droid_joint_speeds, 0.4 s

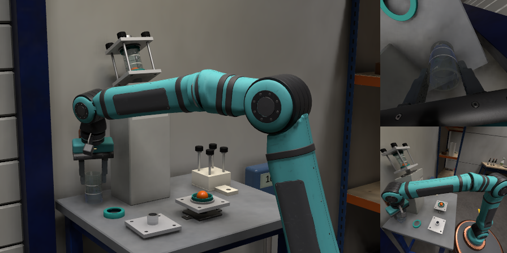R joints -41 10 90 -9 70 44, 636 462 77, 21 0 -98, 0 100 0, 49. Camera -888 584 529, 95 -25 -19, -26 -97 1

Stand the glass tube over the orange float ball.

[-0.15, -0.31, 0.17, -0.02, 0.17, 0.13, 0.64]
